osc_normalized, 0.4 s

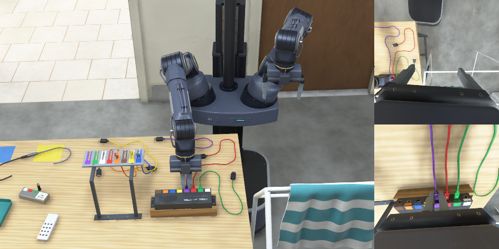R 713 -132 58, 32 3 -95, -10 100 0, 10. L 494 196 320, 0 0 -100, 0 100 0, 110. Base. Camera 1966 29 1390, -77 -9 -63, -9 100 -3

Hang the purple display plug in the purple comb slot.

[-0.120, -0.039, 0.020, 0.000, -0.046, -0.009, 1.00, 0.001, 0.000, 0.000, 0.000, 0.000, 0.000, -1.00, 0.000, 0.000, 0.000]
